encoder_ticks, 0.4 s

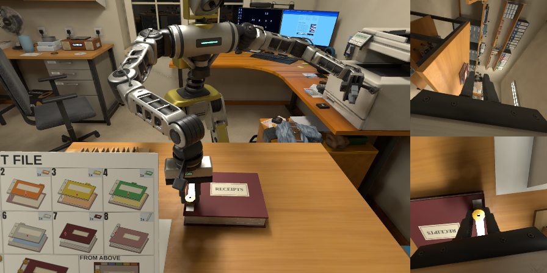R joints 76 34 -77 53 -103 87 40, 581 -306 869, 1 0 -100, -38 -93 0, 26. L joints 47 74 -61 63 -4 66 -18, 516 417 988, 58 -80 -11, 3 -11 99, 19. Torso joints 404. Base. Camera 954 -458 1327, -74 39 -55, 46 89 1
2908,2439,1176,2651,881,3033,2500,26,2579,2885,1355,2764,2004,2802,1844,19,404,0,0,2048

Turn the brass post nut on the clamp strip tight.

2911,2440,1166,2650,889,3028,2281,41,2578,2885,1355,2765,2005,2802,1844,19,404,0,0,2048
